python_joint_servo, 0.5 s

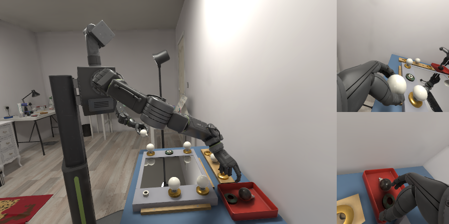R joints 41 66 -67 78 35 -70 114, 474 -548 89, 8 1 -100, 9 -100 0, 65, tips 13 0 105, 20 78 105, 5 78 105, -8 34 54, -18 33 48. L joints 54 58 -118 130 -45 -39 164, 314 50 147, -1 -82 -58, -100 1 0, 43, tips 14 -10 104, 20 -66 106, 5 -65 105, -8 -36 47, -18 -35 43. Torso joints 825. Base. Camera -45 -953 506, 48 85 -20, 87 -50 -4
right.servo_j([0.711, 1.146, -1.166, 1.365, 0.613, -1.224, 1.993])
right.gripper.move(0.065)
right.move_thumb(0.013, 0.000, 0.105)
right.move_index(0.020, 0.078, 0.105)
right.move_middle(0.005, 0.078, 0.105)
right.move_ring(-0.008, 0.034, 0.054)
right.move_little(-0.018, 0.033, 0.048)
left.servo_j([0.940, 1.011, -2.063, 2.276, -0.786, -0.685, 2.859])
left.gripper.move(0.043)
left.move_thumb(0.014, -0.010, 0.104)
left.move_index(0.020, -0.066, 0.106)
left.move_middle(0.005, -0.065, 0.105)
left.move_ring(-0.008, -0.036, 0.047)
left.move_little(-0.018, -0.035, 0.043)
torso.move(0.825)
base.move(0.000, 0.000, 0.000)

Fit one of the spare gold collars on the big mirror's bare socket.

right.servo_j([0.775, 1.091, -1.306, 1.355, 0.546, -0.815, 1.460])
right.gripper.move(0.066)
right.move_index(0.020, 0.079, 0.105)
right.move_ring(-0.009, 0.034, 0.056)
right.move_little(-0.018, 0.034, 0.049)
left.gripper.move(0.028)
left.move_thumb(0.013, -0.030, 0.101)
left.move_index(0.020, -0.056, 0.104)
left.move_middle(0.005, -0.056, 0.103)
left.move_ring(-0.009, -0.036, 0.047)
left.move_little(-0.018, -0.034, 0.043)
